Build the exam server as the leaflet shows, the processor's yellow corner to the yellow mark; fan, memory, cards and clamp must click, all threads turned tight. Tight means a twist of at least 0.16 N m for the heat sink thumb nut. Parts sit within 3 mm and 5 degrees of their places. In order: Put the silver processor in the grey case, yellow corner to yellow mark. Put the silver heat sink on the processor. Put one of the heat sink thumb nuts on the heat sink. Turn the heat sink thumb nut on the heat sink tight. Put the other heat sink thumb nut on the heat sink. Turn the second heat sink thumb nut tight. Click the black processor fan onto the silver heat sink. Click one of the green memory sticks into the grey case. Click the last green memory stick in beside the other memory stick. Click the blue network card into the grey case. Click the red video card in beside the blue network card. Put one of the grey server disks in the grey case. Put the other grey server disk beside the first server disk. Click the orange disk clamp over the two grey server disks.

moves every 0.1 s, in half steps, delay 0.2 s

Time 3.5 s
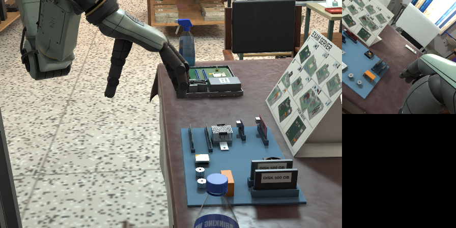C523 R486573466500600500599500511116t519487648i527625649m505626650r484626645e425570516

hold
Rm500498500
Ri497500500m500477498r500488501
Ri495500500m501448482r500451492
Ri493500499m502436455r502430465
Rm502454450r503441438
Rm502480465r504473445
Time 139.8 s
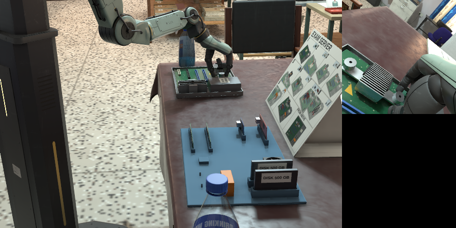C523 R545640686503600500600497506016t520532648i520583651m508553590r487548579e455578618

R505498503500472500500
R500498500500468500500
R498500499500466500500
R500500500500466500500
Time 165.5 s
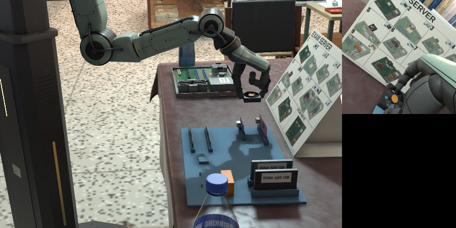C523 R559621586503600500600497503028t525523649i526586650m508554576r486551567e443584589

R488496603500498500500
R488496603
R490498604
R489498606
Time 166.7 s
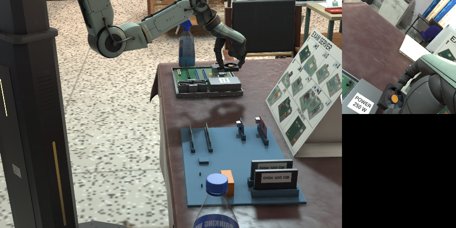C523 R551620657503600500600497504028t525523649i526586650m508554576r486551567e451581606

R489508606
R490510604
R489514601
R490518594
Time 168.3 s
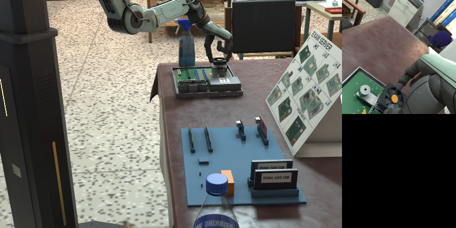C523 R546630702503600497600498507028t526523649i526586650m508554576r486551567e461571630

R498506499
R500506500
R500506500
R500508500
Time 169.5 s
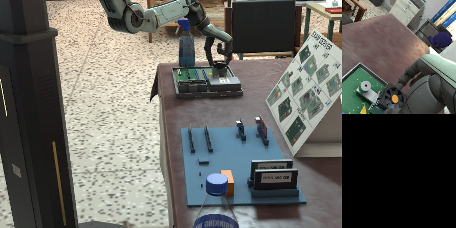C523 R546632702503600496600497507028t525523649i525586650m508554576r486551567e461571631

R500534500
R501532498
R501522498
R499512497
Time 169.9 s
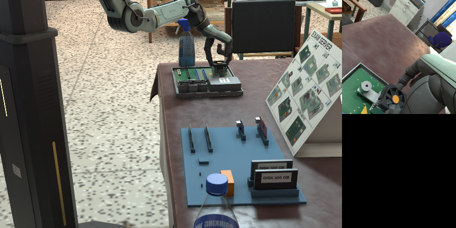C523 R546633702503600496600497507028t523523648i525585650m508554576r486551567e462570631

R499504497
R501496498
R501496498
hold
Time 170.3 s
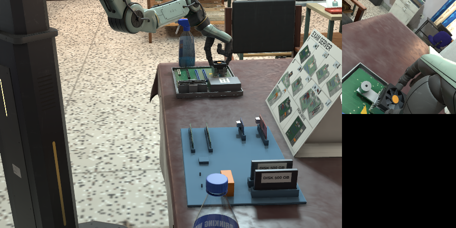C523 R546632702502600495600498507028t523523648i525586650m508554576r486551567e461571631

hold
R501500498t500522496i500479495
R501502498t499500500i500499500
Rt500499500i500501500
hold
Rt499500500i501500500
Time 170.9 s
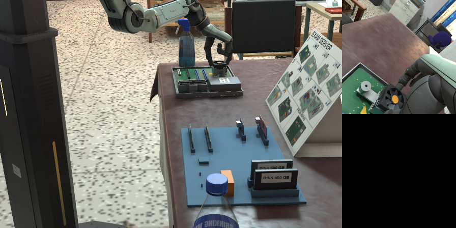C523 R546632702503600495600498507032t524520649i525587650m508554576r486551567e461571631

R500502500t499500500i500501500
R500502500t499496499i500505500m500500501r500500501
Rt498494500i498510500m500499506r500498506
Rt497495500i496508500m500498509r501497508
Rt497499501i496503500m500498509r501497508
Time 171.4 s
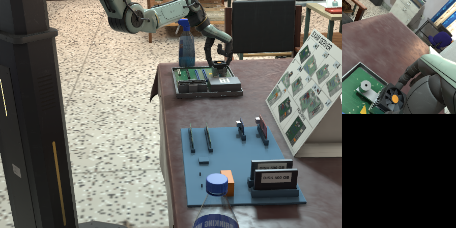C523 R546633701503600495600498507038t523517648i525593650m508554578r486551569e461571630

R498488499t498501500i497499500m500500507r500499506
R498470496t499502500i498499500r500500504
R497460479500502500500t499505500i498498500m500501503r500500503
R493460449500504500500t499508500i499495500r500500502
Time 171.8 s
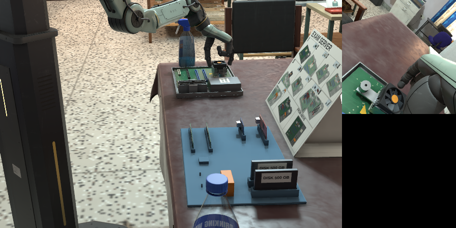C523 R546631701503600495600498507040t520515649i521596650m508552588r486548577e461571630

R488470424501504498500t500510500i500492500m500500501
R486480406501506498500t500511500i500490500
R486490399501508498500t500510500i501489500
R486496399501506498500t500510500i501489500
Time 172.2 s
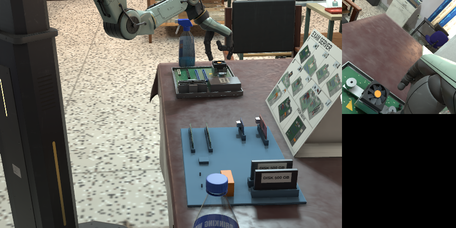C523 R544623686504600496600496504026t519526649i520588650m508553590r486548580e455577619

R484498398501506498500t500510500i501488500
R484500398501508498500t501504499i501493499r500500499
R484502398499508497500t502516495i503482494m500500497r500501497
R483504400499506497500t500501500i500498500m500499500r500501500
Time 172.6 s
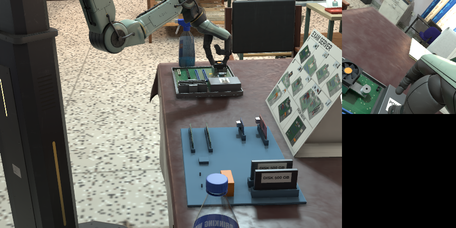C523 R541622666505600498600495499009t519537649i521576651m508553590r486548580e444583604

R483506400501506498500t499499500i499501500m500500501r500500501
R484508398501508498500t500508497i501492497m500500499r500500499
R485508401499508497500t499497501i499503501m500500501r500500501
R485508401499506497500t500501500i500500501m500500499r500499500
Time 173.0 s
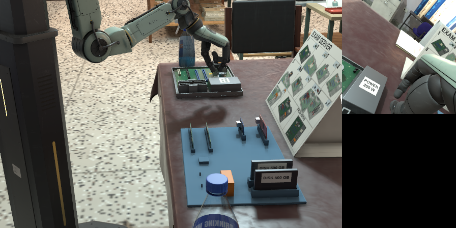C523 R537622643507600499600493494002t520540648i522570649m508552589r486549579e432585592

R485508401501506496500t501509498i501493498m500500497r500500498
R483510400501508496500t500497501i499504501m500500501r500500501
R483510400499508497500m500500502r500500501
R485510401499508497500
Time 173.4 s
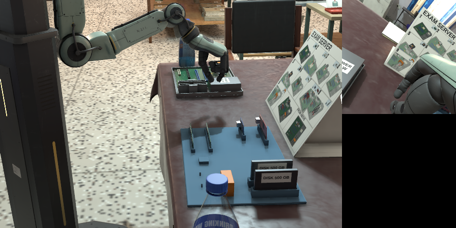C523 R534624621509600500599491489000t520547646i523564647m508552587r486549578e419584586

R485512401499506497500
R486512403501506496500
R486512406501508496500
R485514408499508497500
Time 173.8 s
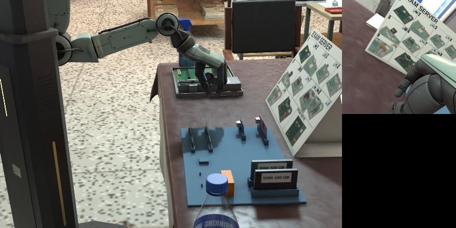C523 R531626599511599501598489484004t519540648i521572650m508553590r486548579e408583588

R484516409498506499500
R487516409498506496500
R488516410499506497500
R488516415499506497500
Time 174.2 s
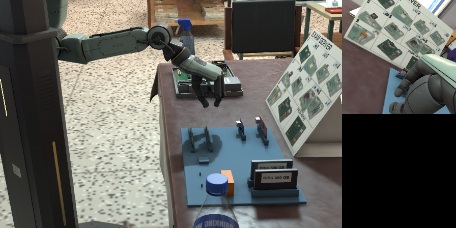C523 R527629578513599501597487480004t519539648i521573650m508553590r486548579e405582596

R489518420499506497500
R490520443498506499500
R495520468
R499512487
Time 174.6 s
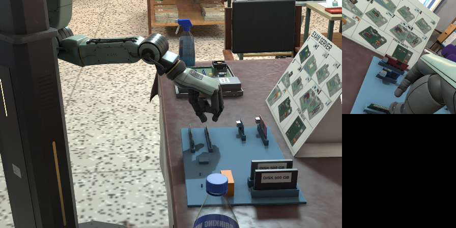C523 R525634559516599501596485475004t519539648i521573650m508553590r486548579e409582601

hold
hold
R499500502
hold
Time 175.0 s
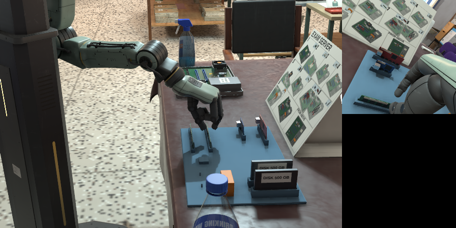C523 R524635557516599501596485475004t519539648i521573650m508553590r486548579e410582601

hold
R500514500
R498528499
R498530499
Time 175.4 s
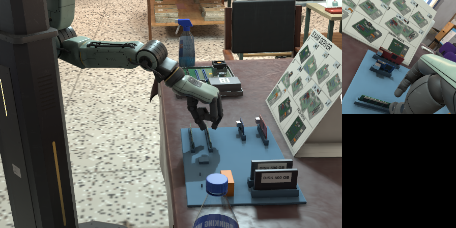C523 R524637557515599500596485475004t519539648i521573650m508553590r486548579e410582601

R500524500
R500514500
hold
hold
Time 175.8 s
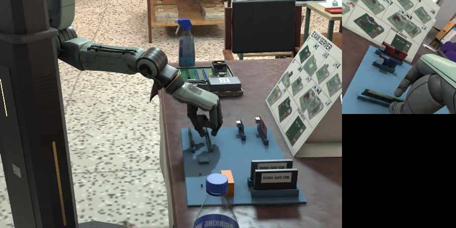C523 R524642557515599500596485475004t519539648i521573650m508553590r486548579e410582601

Rt500501500i500499500
Rt500504500i501496500
hold
Rt500504500i501495500
Rt500504500i500496500
Ri500496500
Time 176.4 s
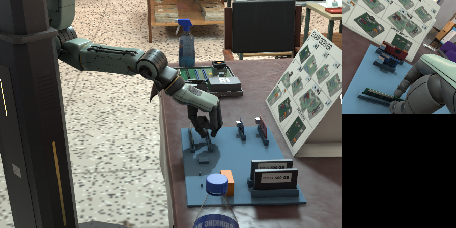C523 R524642557515599500596485475000t520543648i522569650m508553590r486548579e410582601

Rt500503500i500495500
hold
Rt501513495i502486494m500500498r500500499
Rt503528488i505473486m500499496r500500496
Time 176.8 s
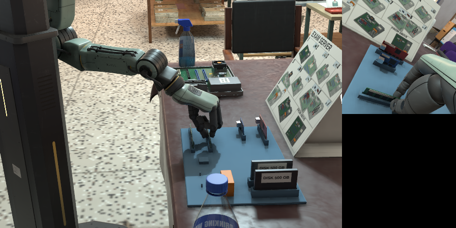C523 R524642557515599500596485475000t520545649i522565651m508553590r486548579e410582601

Rt505539480i508464478
Rt506537481m500500496r500500496
Ri507464479m500500496r500500497
Rm500500496r500500497
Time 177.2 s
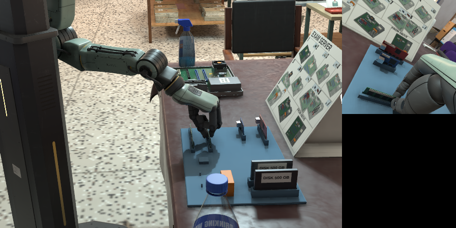C523 R524642557515599500596485475000t519548648i523563650m508552586r486548576e410582601

Rm500500496r500501497
hold
Rm500500496r500501497
R500498500
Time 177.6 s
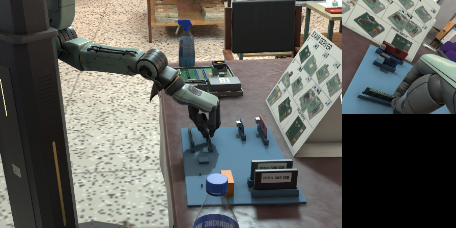C523 R524642557515599500596485475000t519549647i523563650m508552581r486549572e410582601

R501482503m500501497r500501497
R501466506
R505460528
R514464555m500501499r500501499
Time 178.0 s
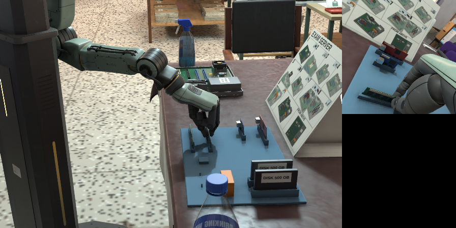C523 R524638557516599500596485475000t519549647i523563650m508553577r486550568e409582601

R520470574
R525476582
R526480583501498498500
R528484584
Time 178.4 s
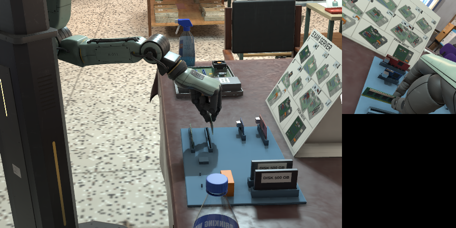C523 R528632570515599500596485474000t519549647i523563650m508554576r486551567e406582596

R527486588
R526488590
R523488591
R522490597
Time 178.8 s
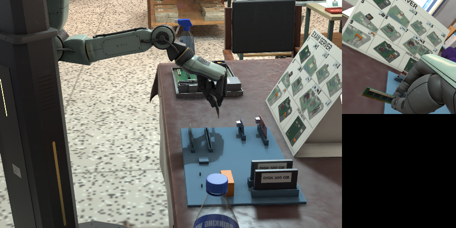C523 R534628592516599500596484475000t519549647i523563650m508554576r486551567e410583589

R521490601502498501500
R517492603502496501500
R514492604
R510494603
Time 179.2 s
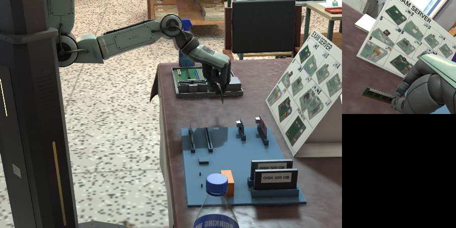C523 R538626611516599500596484475000t519549647i523563650m508554576r486551567e420584587

R506494603t508536481
R503496603
R500498604
R494498605
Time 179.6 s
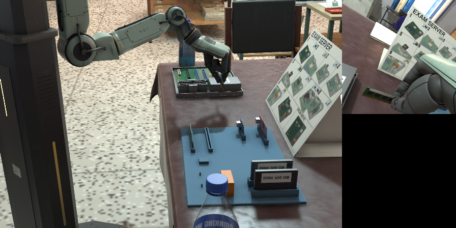C523 R540625638516599500596484476000t519549647i523563650m508554576r486551567e431585592

R490500604501498498500
R488502603
R484502603502498501500
R482504601
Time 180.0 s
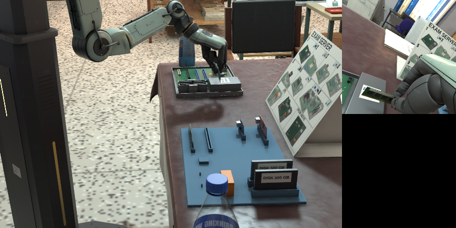C523 R539625661517598500596483477000t519549647i523563650m508554576r486551567e440584602

R482508601502498501500
R479510602
R479516599
R483524590
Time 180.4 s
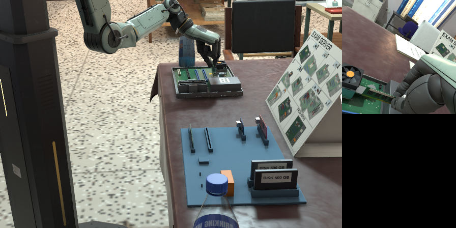C523 R534627684517599500596483477000t519549647i523563650m508554576r486551567e446580615

R486530575502498501500
R493532546
R498528521
R499516504
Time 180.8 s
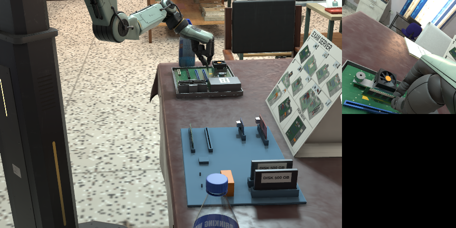C523 R531632700517599500596484478000t519549647i523563650m508554576r486551567e450575627

hold
hold
hold
R500500500498498503500
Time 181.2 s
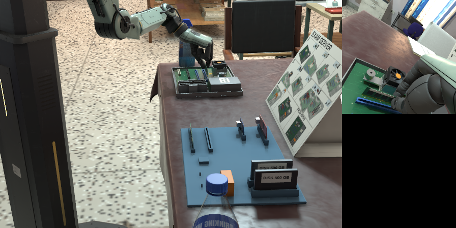C523 R531635701517599501596484478000t519549647i523563650m508554576r486551567e450575628

R499502502497498508500
R500508500
R500512500499500502500
R500512500
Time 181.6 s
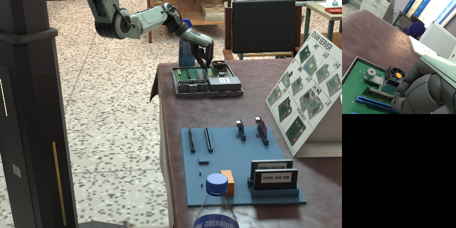C523 R531636701513599500597487479000t519549647i523563650m508554576r486551567e451575629

R500512500
R500514500
R500512500
R500510500
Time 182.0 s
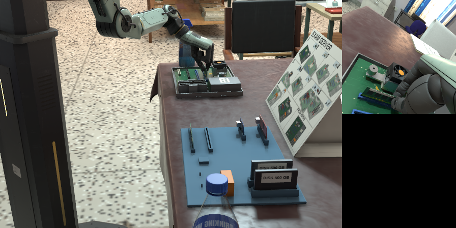C523 R531639701513599499597487479000t520549647i523563650m508554576r486551567e451574629

Rt509536482
hold
hold
R499516502
